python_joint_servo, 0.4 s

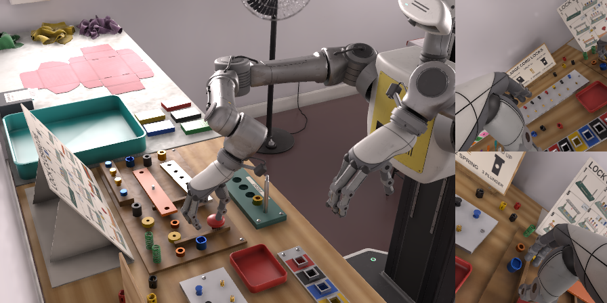R joints 85 34 -65 83 -125 84 -111, 692 4 68, -2 -1 -100, 100 -7 -2, 39, tips 14 23 134, 26 79 135, 7 79 135, -11 43 71. L joints 76 93 -38 134 90 -87 63, 518 320 296, 0 0 -100, -100 0 0, 104, tips 9 10 133, 25 -112 135, 7 -113 135, -11 -113 131. Torso joints 572. Base. Camera 1088 926 882, -37 -76 -53, -90 44 0
right.servo_j([1.477, 0.585, -1.136, 1.452, -2.185, 1.472, -1.929])
right.gripper.move(0.039)
right.move_thumb(0.014, 0.023, 0.134)
right.move_index(0.026, 0.079, 0.135)
right.move_middle(0.007, 0.079, 0.135)
right.move_ring(-0.011, 0.043, 0.071)
left.servo_j([1.328, 1.617, -0.667, 2.336, 1.574, -1.527, 1.103])
left.gripper.move(0.104)
left.move_thumb(0.009, 0.010, 0.133)
left.move_index(0.025, -0.112, 0.135)
left.move_middle(0.007, -0.113, 0.135)
left.move_ring(-0.011, -0.113, 0.131)
torso.move(0.572)
base.move(0.000, 0.000, 0.000)

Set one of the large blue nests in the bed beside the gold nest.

right.servo_j([1.476, 0.522, -1.149, 1.333, -2.213, 1.413, -1.965])
right.move_middle(0.007, 0.078, 0.135)
left.servo_j([1.328, 1.617, -0.666, 2.336, 1.575, -1.527, 1.104])
